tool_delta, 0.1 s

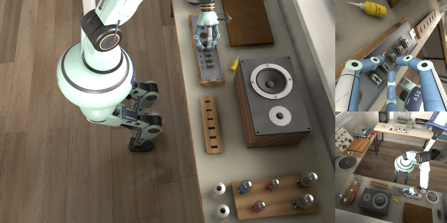R 153 1138 857, 3 72 -69, -83 -37 -42, 30, tips 0 -24 146, 17 10 145, -21 13 146. Base. Camera 1202, -2 90 43, 100 2 0

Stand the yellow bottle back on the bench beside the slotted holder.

R509505490500500501509t500497500i505504501m497502500 B500500500
